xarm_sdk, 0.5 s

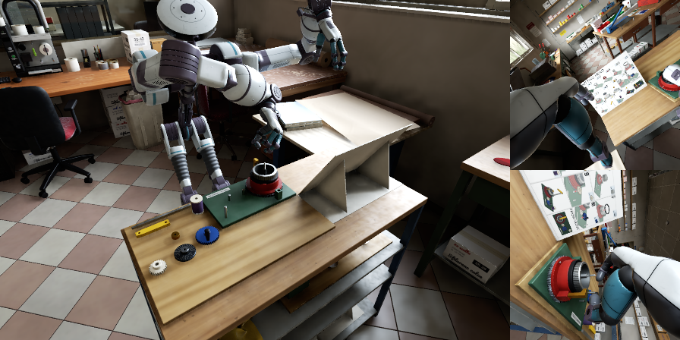R 596 89 158, 16 -70 -70, 99 8 15, 19, tips 24 31 133, 26 86 135, 9 54 93. L 477 486 423, 0 0 -100, -100 0 0, 119, tips 21 14 152, 30 -130 154, 6 -130 154. Base. Camera 1467 -424 746, -72 41 -56, 49 87 0
right.set_servo_cartesian([595.6, 88.6, 157.5, 168.0, 44.5, 85.9])
right.set_gripper_position(137)
right.move_thumb(24.0, 30.5, 132.9)
right.move_index(25.5, 85.9, 134.8)
right.move_middle(8.8, 54.3, 92.7)
left.set_servo_cartesian([476.6, 486.1, 422.5, 180.0, -0.2, -90.0])
left.set_gripper_position(850)
left.move_thumb(21.5, 13.6, 151.9)
left.move_index(29.9, -129.6, 153.6)
left.move_middle(5.8, -130.1, 154.5)
base.move(0.0, 0.0, 0.0)

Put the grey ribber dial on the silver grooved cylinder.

right.set_servo_cartesian([650.6, -9.8, 152.8, 171.4, 32.3, 94.8])
right.set_gripper_position(140)
right.move_thumb(23.7, 30.2, 132.9)
right.move_index(25.5, 86.1, 134.7)
right.move_middle(8.8, 54.3, 92.8)
left.set_servo_cartesian([476.6, 483.4, 423.3, 180.0, 0.0, -90.0])
base.move(0.0, -0.1, 0.0)
